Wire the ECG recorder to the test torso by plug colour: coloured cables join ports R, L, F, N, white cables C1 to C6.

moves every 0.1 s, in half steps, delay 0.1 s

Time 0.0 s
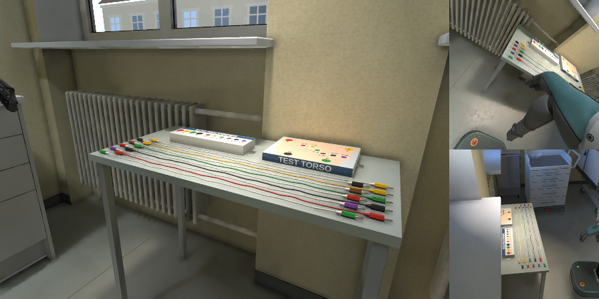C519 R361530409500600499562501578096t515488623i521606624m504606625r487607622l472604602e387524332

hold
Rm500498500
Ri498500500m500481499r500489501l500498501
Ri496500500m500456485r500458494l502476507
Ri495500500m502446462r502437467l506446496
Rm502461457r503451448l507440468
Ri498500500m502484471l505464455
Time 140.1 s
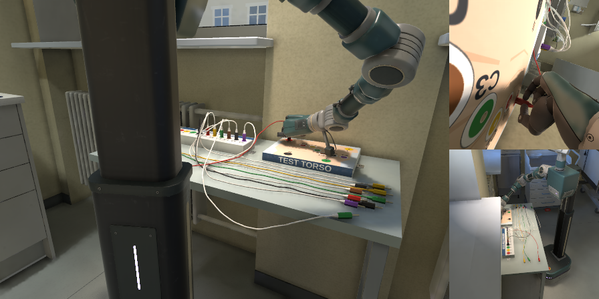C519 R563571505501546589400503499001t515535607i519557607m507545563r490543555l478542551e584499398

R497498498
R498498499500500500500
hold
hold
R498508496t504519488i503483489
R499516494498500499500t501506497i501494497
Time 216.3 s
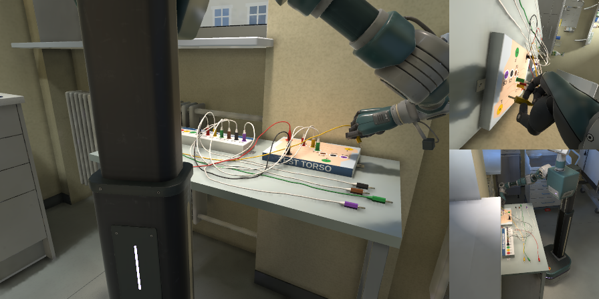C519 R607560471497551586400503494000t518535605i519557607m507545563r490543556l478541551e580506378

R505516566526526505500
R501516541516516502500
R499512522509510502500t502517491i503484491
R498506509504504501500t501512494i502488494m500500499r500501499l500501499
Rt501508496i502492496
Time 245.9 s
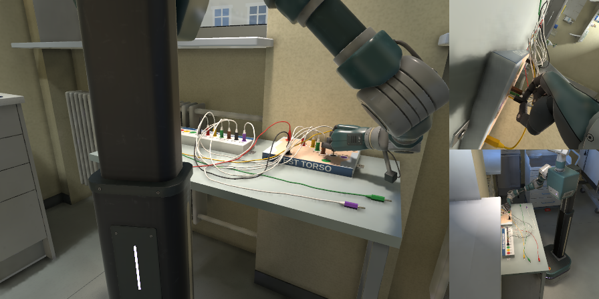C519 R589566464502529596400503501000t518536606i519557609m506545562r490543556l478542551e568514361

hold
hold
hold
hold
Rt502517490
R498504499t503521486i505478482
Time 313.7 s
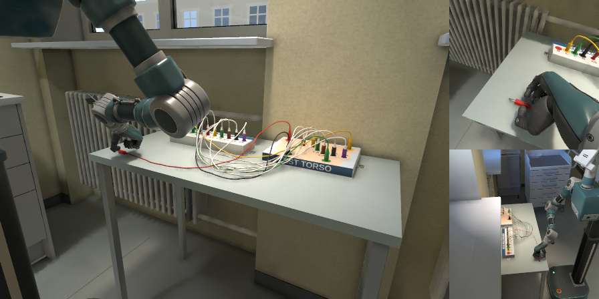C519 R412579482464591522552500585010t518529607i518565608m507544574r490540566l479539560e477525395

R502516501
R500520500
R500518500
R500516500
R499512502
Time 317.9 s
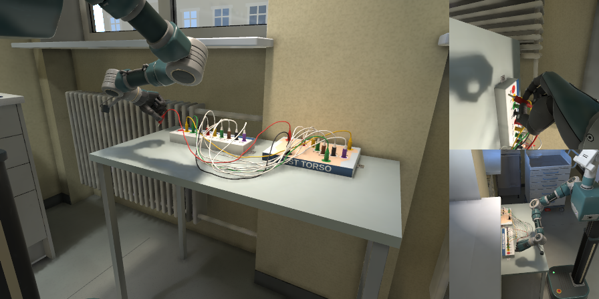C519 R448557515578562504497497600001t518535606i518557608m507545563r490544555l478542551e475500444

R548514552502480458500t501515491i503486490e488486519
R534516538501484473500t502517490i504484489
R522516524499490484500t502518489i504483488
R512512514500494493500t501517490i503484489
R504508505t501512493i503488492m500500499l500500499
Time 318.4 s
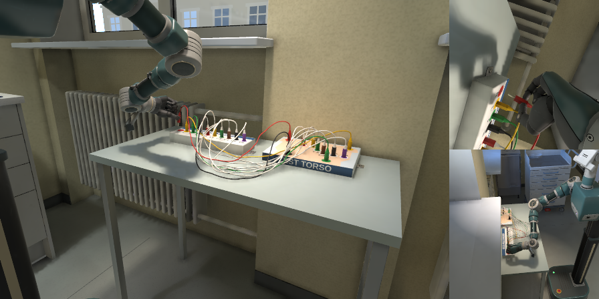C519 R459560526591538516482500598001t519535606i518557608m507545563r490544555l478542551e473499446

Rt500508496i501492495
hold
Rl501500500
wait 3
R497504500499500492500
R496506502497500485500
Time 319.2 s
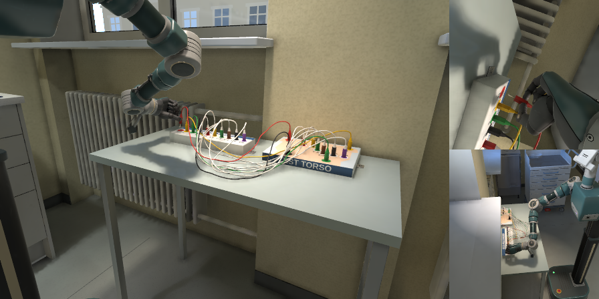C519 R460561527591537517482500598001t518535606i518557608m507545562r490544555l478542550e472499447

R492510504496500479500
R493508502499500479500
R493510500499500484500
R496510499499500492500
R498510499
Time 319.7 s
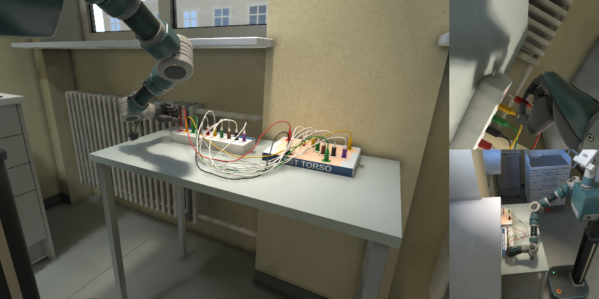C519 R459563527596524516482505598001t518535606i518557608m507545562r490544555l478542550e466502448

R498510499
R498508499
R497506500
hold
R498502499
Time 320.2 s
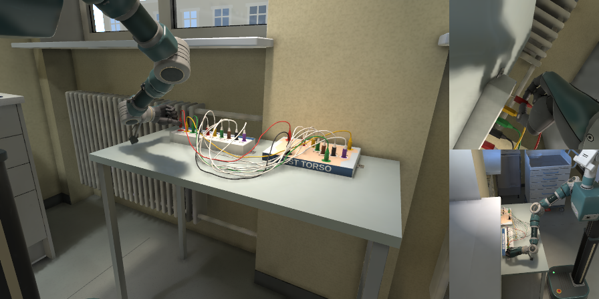C519 R459565527596523516482505598001t518535606i518557608m507545562r490544555l478542550e465503448

hold
Ri502490494m500500501r499500501
Ri502491494
hold
hold
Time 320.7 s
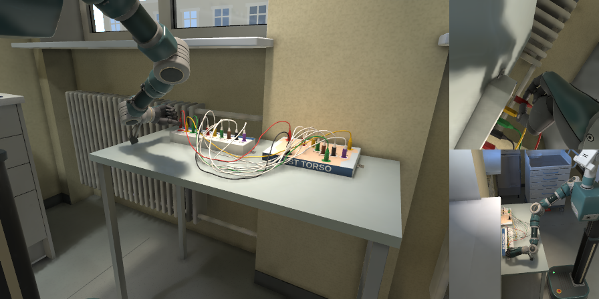C519 R459565527596523516482505598001t518535606i518557608m507545563r489544556l478542550e464503448

hold
hold
R498502499t500510495i502489493l500499501
R498506499
R498512496502500501500t501512494i503487492
R498516493t501515492i503485490
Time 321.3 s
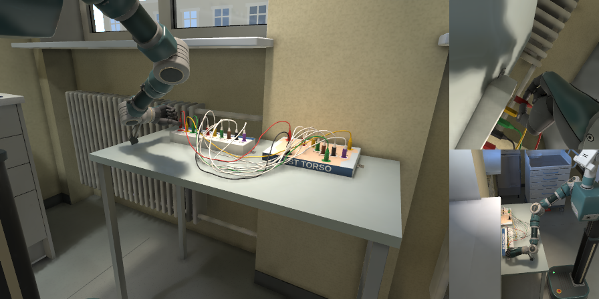C519 R459566527596523516482505598001t518535606i518557608m507545563r489543556l478542551e464504448

R499520492t502517490i504483488
R497522490t502519488i504481486
R498524489t503521486i505479483
R497522488t503523484i505477481
R497522488i506477482
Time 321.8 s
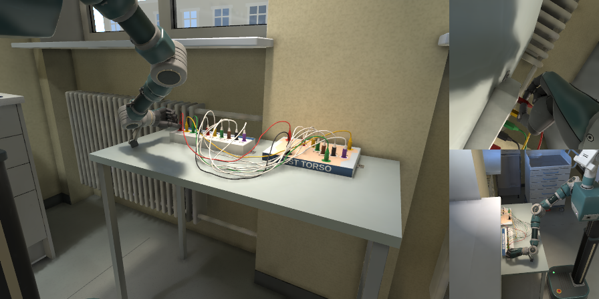C519 R459568527596523517482503598000t517536606i518557608m507545563r489543556l478541551e463505447

hold
hold
hold
R500500500500500500500
hold
hold
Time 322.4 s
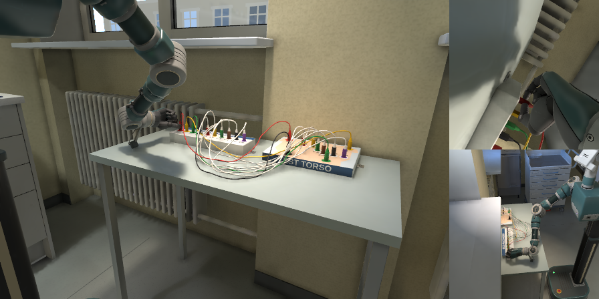C519 R459568527596524517482503598000t516536606i518557609m507545563r489543556l478541551e463505447

hold
R498498499500500500500
hold
hold
hold
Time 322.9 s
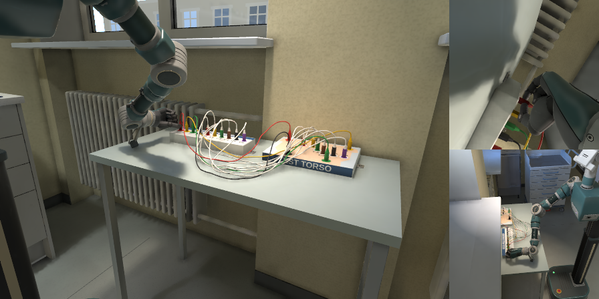C519 R459568527596524517482503598000t516536606i518557609m507545563r489543556l478541551e463505447

hold
R498508493498500499500t503513493i503487492
R498516489497500498500t499500500i500499500
R498516489t500499500i500501500
R499512492t501498500i500501500
R501498498500500500500t500496500i500500499
R500494500t500496500i500501499
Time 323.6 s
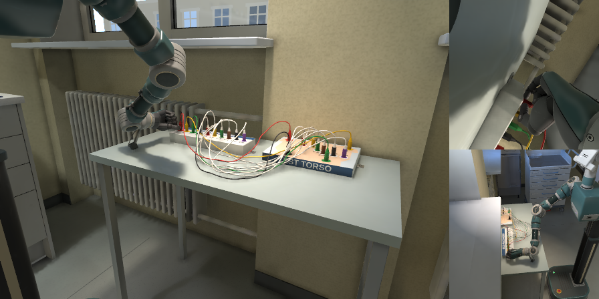C519 R458570526596523517482504598003t516535606i518560610m507545563r489543556l478541551e462506447

R497490500503500500500t500492500i499508498m500499504r500498503l501498502
R492490501t500488501i498515498m500499506r500499504l501498503
R481488498t499486502i498517498m500500506r501498506l501499505
R470482497500502503500t498484509i498515507m500500506r500500504
R456470492501504508500t499485514i499511514m500499505r500500503l500500502
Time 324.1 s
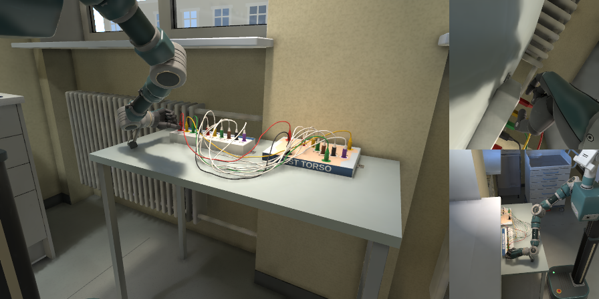C519 R457568526596523517482503598027t515519608i516577607m507544569r490541562l478540555e462506447

R446458489501504516500t499489511r500500502l500500502
R441450478502508527500t499495505i500504506m499500502r500500502
R443446469502512537500l501500502e520488500
R446452456502516547500t501499501m500500501r500499501e527494491
R448458446502516554500r500499501e530504480
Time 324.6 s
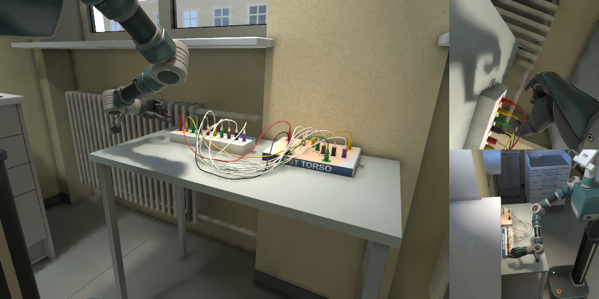C519 R443558521589543511489498599045t513506621i515588622m506544574r490542565l479539558e466503447

R451468435502518560500l500500501e533516467
R454474432504520561500e529524459
R455478430504520561500e526528452
R456480429502520560500e524532445
R458482430501520561500e522534441
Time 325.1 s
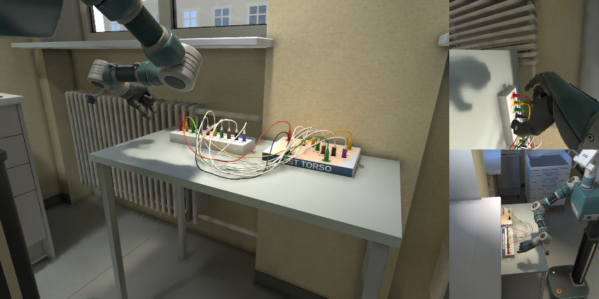C519 R430552505557582501507494600046t515505622i515588622m506543574r490541566l478539559e473509436

R459484431502518560500e519534439
R463484439503516552500
R470488450502514544500
R478492466500510530500
R485496476500506520500
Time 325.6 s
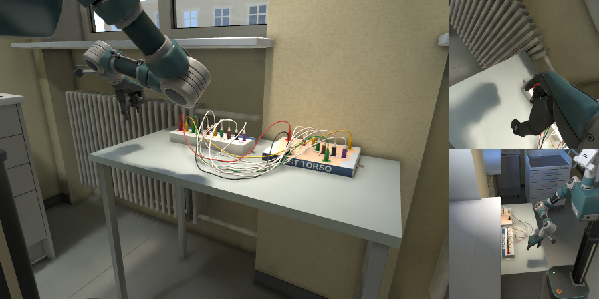C519 R420549490514599498523499597046t515505622i515588622m506543574r490541566l478539560e477516423

R491498488
hold
hold
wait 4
R496498499
hold
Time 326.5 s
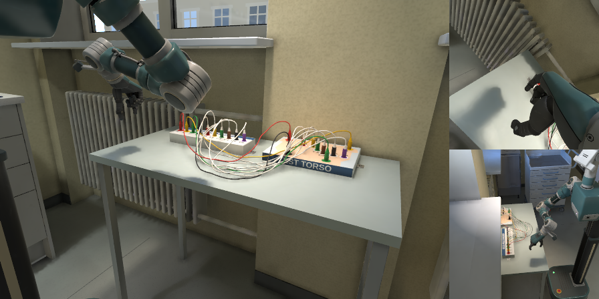C519 R419548488509600498525500597046t515505622i515588622m506543574r490541566l478539560e477517421

hold
hold
hold
hold
hold
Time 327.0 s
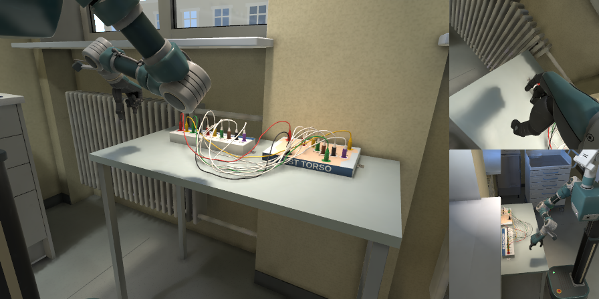C519 R419548488509600498525500597046t515505622i515588622m506543574r490541566l478539560e477517421

hold
hold
hold
hold
hold
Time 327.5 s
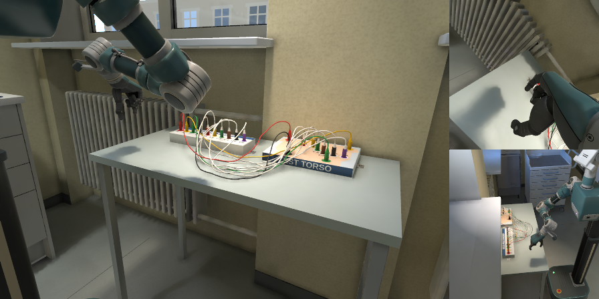C519 R419548488509600498525500597046t515505622i515588622m506543574r490541566l478539560e477517421

done
